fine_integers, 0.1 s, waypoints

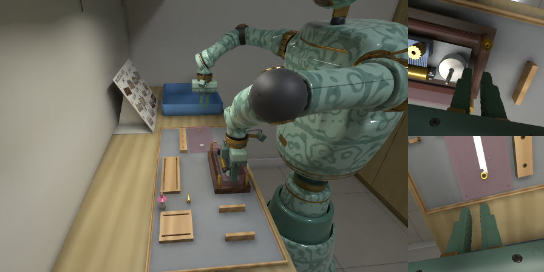R 398 -335 136, 0 0 -100, 100 -1 0, 13. L 349 98 71, -1 1 -100, 1 100 1, 13. Base. Camera 528 704 570, -11 -86 -49, -99 11 3
39803,-33459,13624,-22325,-22065,-66,1287,34856,9778,7125,-231,-31339,-147,1287,0,0,0

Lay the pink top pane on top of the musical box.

39822,-33427,13648,-22217,-22224,-1,1287,34833,9774,7128,-150,-31357,-10,1287,-76,31,-1
